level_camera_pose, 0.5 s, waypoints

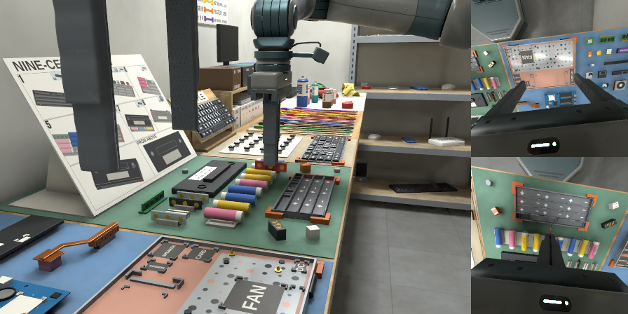R 66 207 756, -1 100 -1, -32 -1 -95, 2. L -68 63 317, 0 100 0, -28 0 -96, 128. Base. Camera 277, 0 26 97, 100 1 0
R517552439499600499468499405002 L483516329500600500472500404128 B500500500

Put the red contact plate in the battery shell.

R543554456500600500468500405000
